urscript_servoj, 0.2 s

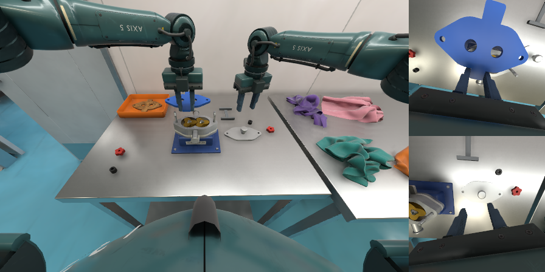R joints 108 26 -106 71 -72 87 25, 560 -159 151, 1 0 -100, 30 -95 0, 46. L joints 118 15 -113 76 -60 83 55, 512 61 180, 0 1 -100, 1 -100 -1, 29. Torso joints 367. Base. Head 0 45. Camera 111 -1 437, 71 0 -70, 0 -100 0
servoj([1.8845, 0.4535, -1.8554, 1.2421, -1.2627, 1.5237, 0.4338]) # right
rq_move(147) # right
servoj([2.0552, 0.2628, -1.9767, 1.3348, -1.0518, 1.4508, 0.9565]) # left
rq_move(187) # left
set_torso([0.367])
set_base([0.000, 0.000, 0.0000])
set_head([0.0009, 0.7800])

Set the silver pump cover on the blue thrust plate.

servoj([1.8182, 0.4776, -1.8952, 1.2529, -1.3003, 1.4523, 0.5714]) # right
servoj([2.0475, 0.2290, -1.9681, 1.3192, -1.0504, 1.4432, 0.9767]) # left
rq_move(255) # left
set_base([0.000, 0.000, 0.0001])
